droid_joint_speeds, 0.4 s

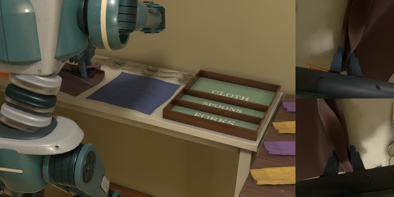R joints 71 10 -96 83 60 -80 3, 474 7 25, 21 -6 -98, 95 -25 21, 25. L joints 60 32 -77 92 57 -78 -47, 504 127 24, 19 -5 -98, -95 25 -20, 13. Torso joints 376. Base. Camera -992 -493 719, 87 16 -46, 18 -98 1

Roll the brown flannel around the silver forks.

[0.04, -0.03, -0.19, 0.28, -0.51, -0.10, 0.44, 0.82, -0.16, 0.23, -0.01, 0.41, -0.53, 0.34, 0.29, 0.92, 0.000, 0.000, 0.000, 0.000]
